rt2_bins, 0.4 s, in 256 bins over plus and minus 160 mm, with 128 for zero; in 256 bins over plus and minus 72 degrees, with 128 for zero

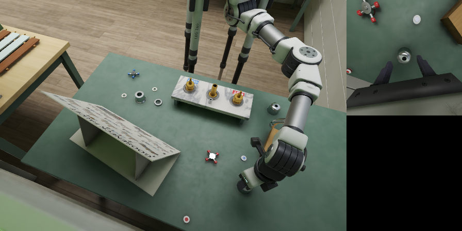R 897 -71 67, 0 -1 -100, -31 95 -1, 65. Base. Camera 1040 -330 719, -54 3 -84, 6 100 0

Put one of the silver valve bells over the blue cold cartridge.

0 128 128 127 128 128 128 105 128 128 128
